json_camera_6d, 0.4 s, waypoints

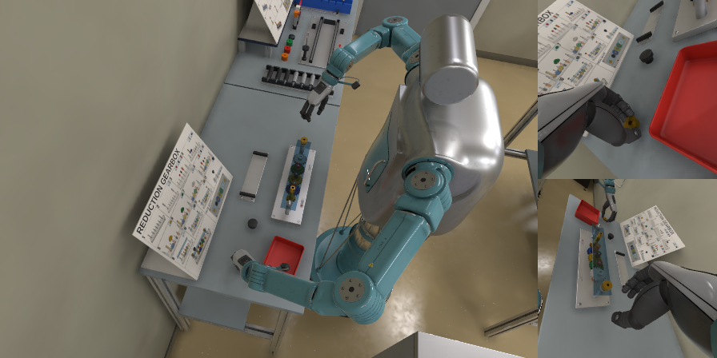R 169 -241 1388, -6 56 82, -80 47 -38, 40, tips 15 19 124, 21 74 126, 5 74 125. L -78 297 1202, -5 57 82, 60 68 -43, 23, tips 16 -28 124, 21 -66 125, 4 -66 125. Base. Camera 1180, 5 -56 -82
{"right": {"position": [0.169, -0.241, 1.388], "rotation": [0.602, 0.678, -0.423, -0.797, 0.473, -0.376], "gripper": 0.040, "thumb": [0.015, 0.019, 0.124], "index": [0.021, 0.074, 0.126], "middle": [0.005, 0.074, 0.125]}, "left": {"position": [-0.078, 0.297, 1.202], "rotation": [0.800, -0.471, 0.372, 0.598, 0.678, -0.428], "gripper": 0.023, "thumb": [0.016, -0.028, 0.124], "index": [0.021, -0.066, 0.125], "middle": [0.004, -0.066, 0.125]}, "base": [0.000, 0.000, 0.000]}

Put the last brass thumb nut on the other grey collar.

{"right": {"position": [0.169, -0.241, 1.388], "rotation": [0.602, 0.678, -0.423, -0.797, 0.473, -0.376], "gripper": 0.040, "thumb": [0.015, 0.020, 0.124], "index": [0.021, 0.074, 0.126], "middle": [0.005, 0.074, 0.125]}, "left": {"position": [-0.048, 0.242, 1.194], "rotation": [0.767, -0.508, 0.392, 0.639, 0.653, -0.406], "gripper": 0.006, "thumb": [0.015, -0.036, 0.122], "index": [0.020, -0.062, 0.124], "middle": [0.004, -0.064, 0.124]}, "base": [0.000, 0.000, 0.000]}
